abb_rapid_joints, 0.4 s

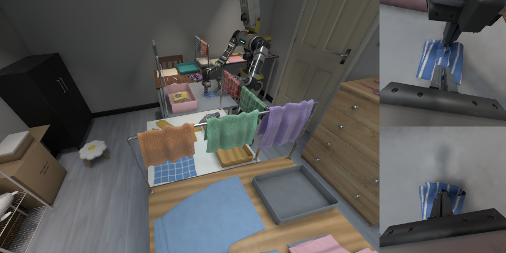R joints 38 -11 -43 59 19 -92 33, 461 42 813, 1 3 -100, 16 -99 -3, 2. L joints 32 33 -89 112 -13 -70 86, 377 57 812, 70 -16 -70, -19 -98 4, 8. Torso joints 485. Base. Camera 883 1452 1583, -12 -76 -64, -98 21 -6
T_ROB_R: MoveAbsJ [37.9,-10.6,-42.9,59.2,19.0,-92.5,33.1], vmax, fine, tool0;
T_ROB_R: g_MoveTo 2.2;
T_ROB_L: MoveAbsJ [32.5,33.4,-89.4,112.4,-12.8,-69.9,86.0], vmax, fine, tool0;
T_ROB_L: g_MoveTo 8.2;
Set_torso [484.8];
Set_base [0.0,0.0,0.0];

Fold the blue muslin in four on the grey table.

T_ROB_R: MoveAbsJ [38.3,-11.0,-42.7,58.4,19.2,-92.6,32.9], vmax, fine, tool0;
T_ROB_R: g_MoveTo 26.2;
T_ROB_L: MoveAbsJ [32.5,33.3,-89.4,112.2,-12.8,-69.8,86.0], vmax, fine, tool0;
T_ROB_L: g_MoveTo 26.2;
Set_base [0.1,0.0,0.0];
